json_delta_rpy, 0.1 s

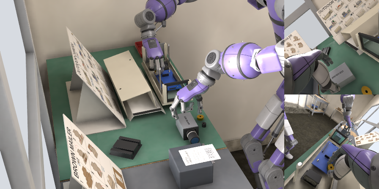R 504 -156 35, 0 -1 -100, -3 100 -1, 15, tips 12 31 124, 25 59 125, 6 62 125, -10 41 57. L 488 195 42, 0 0 -100, -100 1 0, 70, tips 15 -4 125, 24 -89 126, 7 -90 125, -10 -41 66. Base. Camera 900 1457 959, -17 -83 -53, -97 23 -6

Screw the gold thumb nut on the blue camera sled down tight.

{"right": {"rotation": {"roll": -0.1, "pitch": 0.2, "yaw": -8.2}, "grip": 0.00, "ring": {"ring_x": 0.0, "ring_y": 1.0, "ring_z": -1.0}}}
